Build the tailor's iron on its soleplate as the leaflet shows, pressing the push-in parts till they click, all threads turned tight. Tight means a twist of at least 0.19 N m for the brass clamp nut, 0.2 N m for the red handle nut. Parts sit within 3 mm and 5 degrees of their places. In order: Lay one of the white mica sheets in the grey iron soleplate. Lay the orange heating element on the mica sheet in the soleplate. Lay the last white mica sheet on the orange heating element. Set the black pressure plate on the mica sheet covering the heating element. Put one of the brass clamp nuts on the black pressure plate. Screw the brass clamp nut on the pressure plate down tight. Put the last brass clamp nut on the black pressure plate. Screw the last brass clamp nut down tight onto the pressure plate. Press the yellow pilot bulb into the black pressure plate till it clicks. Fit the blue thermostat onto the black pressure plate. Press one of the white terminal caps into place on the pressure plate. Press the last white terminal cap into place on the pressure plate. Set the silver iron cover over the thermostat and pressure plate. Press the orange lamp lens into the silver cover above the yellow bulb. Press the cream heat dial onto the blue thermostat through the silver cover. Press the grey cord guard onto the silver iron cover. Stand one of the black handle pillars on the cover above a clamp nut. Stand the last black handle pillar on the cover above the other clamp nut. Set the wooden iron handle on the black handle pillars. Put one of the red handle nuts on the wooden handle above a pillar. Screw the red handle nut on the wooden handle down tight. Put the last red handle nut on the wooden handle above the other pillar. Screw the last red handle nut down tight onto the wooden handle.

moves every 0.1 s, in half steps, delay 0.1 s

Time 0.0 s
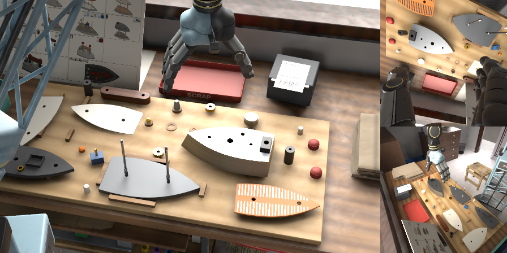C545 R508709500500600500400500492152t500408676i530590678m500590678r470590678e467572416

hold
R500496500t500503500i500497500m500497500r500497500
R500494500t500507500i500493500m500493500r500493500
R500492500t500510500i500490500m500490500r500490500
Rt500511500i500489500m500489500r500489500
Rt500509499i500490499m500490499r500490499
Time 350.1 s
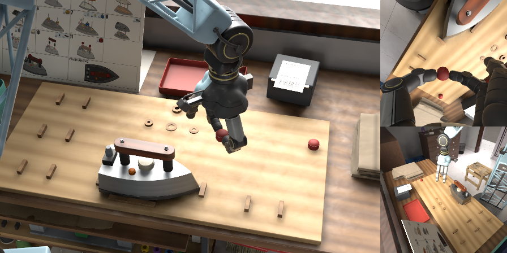C545 R512729470501600502460498591023t500474658i530597675m500520660r470597675e443582425

R380478493498512501500e426464465
R398484494500512503500
R426492495500510503500
R452496496498506501500
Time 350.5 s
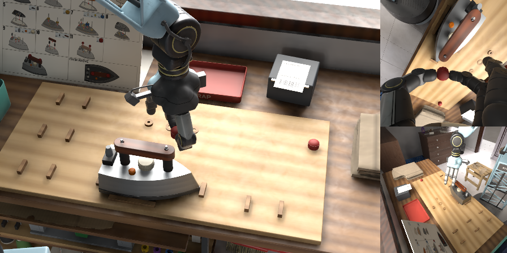C545 R490725469501600502468498595023t500474658i530595676m500520660r470595676e428574417

R476498498t500504499i500499500m500493497r500499501
R490500500498500501500t500503499i500501500m500496498r500501500
Rt500502500i500505498m500496499r500505498
Rt500502499i500508496r500508496
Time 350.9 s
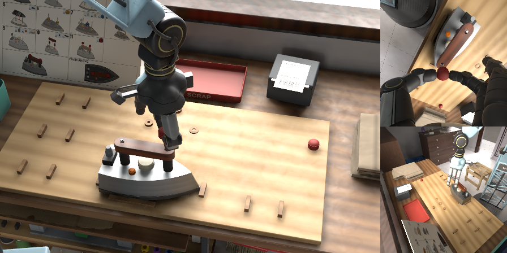C545 R485725469500600501470499595023t500474658i530596676m500521660r470596676e425572415

Ri500508496r500508495
R502506499i500507496r500507496
R502522499501500502500
R500536497
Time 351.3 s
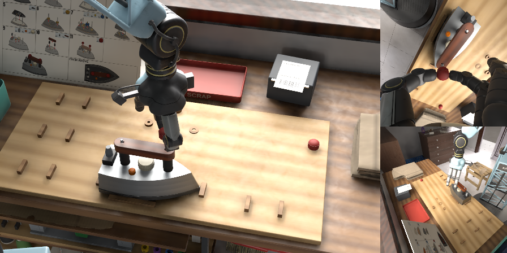C545 R485726469500600501470499595024t500474658i530605671m500521660r470604671e425573416

R499540498
R500534500
R500522500
R500512500i500501499r500501499
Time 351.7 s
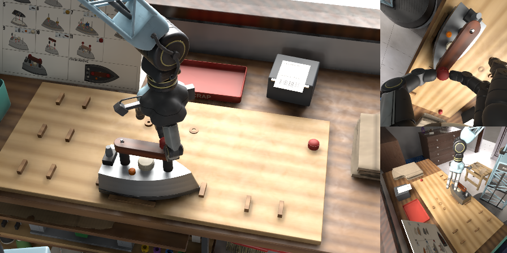C545 R485733468499600501469499595024t500474658i530606670m500521660r470606670e428575420

hold
hold
hold
Rt500504499m500495497
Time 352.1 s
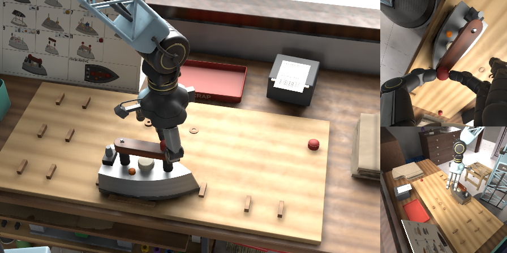C545 R485734468499600502469498595024t500473658i530607670m500520660r470607670e429576421

R499500498i500497502m500494497r500497502
Ri500495503r500494504
Rt500505498i500494504m500493496r500493504
Ri500493504m500492496r500492504
Rt500505498i500493504r500494503
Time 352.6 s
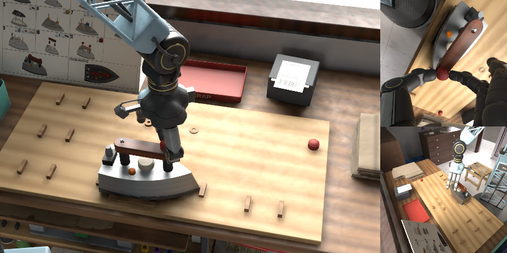C545 R485735468499600502469498595023t500474658i530602673m500520660r470601673e429576421

Ri500494503r500495502
Rt500503499i500499500m500496498r500499500
Rt500499500i500504498m500499500r500503499
Rm500501500r500504498
Rt500499500
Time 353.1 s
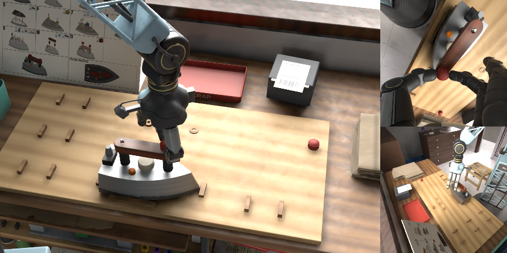C545 R485735468499600502469498595024t500474658i530597675m500521660r470597675e429576421

Rt500499500m500501500
Rt500498500m500501500
Rt500496500m500504500
Rt500496500m500504499
Rt500498500i500504497r500505498
Rt500501500i500514491m500502500r500514492
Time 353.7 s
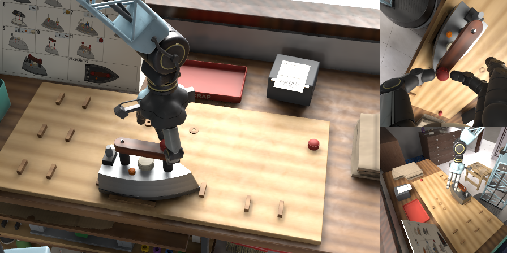C545 R485734468499600502469498595032t500470658i530601674m500525660r470600674e429576421

Ri500516490r500519488
Ri500517488r500516489
R500496500i500511492r500512491
R500488500i500508494r500507494
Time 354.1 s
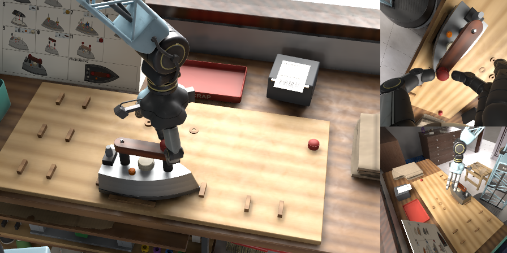C545 R485734468499600502469498595033t500470658i530616664m500526660r470617663e429576421

R501480502
R501476502502500499500i500502498r500502498
R501478502r500502499
Ri500502498
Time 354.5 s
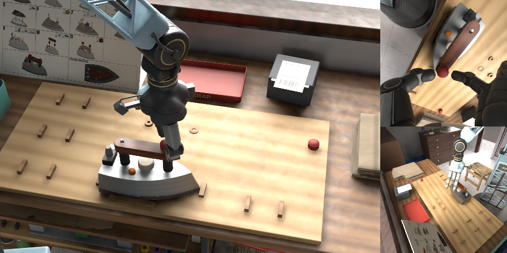C545 R485731468500600502470498595032t500471658i530623658m500526660r470623658e428575419

hold
Ri500504496
Rr500502498
R499500498t500502500i500502498m500498500r500502498
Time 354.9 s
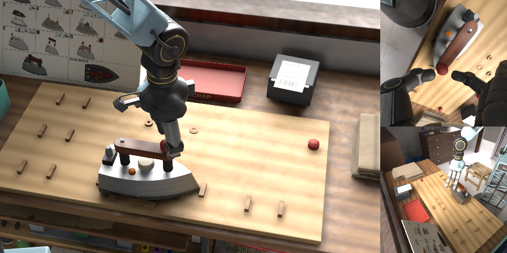C545 R485730468500600502470498595032t500471658i530622659m500526660r470623659e427574418

Rt500505500m500495500
Ri500503497m500495500
Rt500504500m500495500
Rt500503500m500495500
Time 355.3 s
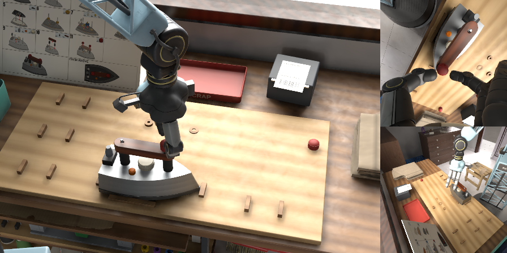C545 R485730468500600502469498595024t500475658i530621660m500522660r470622659e427574418

Rt500503500m500496500
Rt500503500
Rt500504500
Rt500501499i500503497m500497499r500502498
Rt500503498i500501499m500493497r500499500
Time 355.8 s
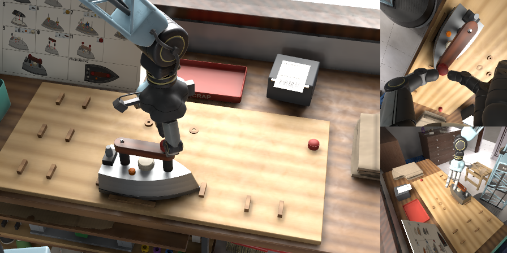C545 R485730468500600502469498595016t500478658i530621660m500518660r470622659e427574418

Rt500502499i500504496m500500501r500502498
Rt500501500i500503497m500502501r500505496
Ri500505496r500505496
Rr500505496
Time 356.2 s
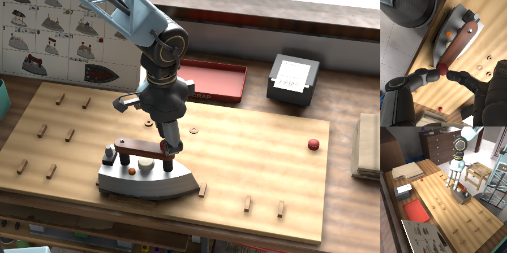C545 R485730468500600502469498595013t500480658i530619662m500516660r470622659e427574418

Rr500501499
Ri500504496
R500502500
R500506500i500503497
R500510500500522500500i500504496
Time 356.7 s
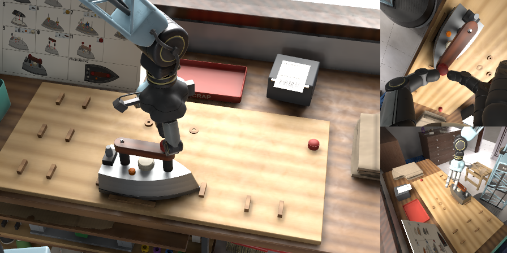C545 R485730468500600502469498595014t500480658i530622660m500517660r470624657e427574418

R502512499500564500500i500503497e476514528
R500512500500596500500
R498510501500608500500
R500508500500608500500t500498502m500499499
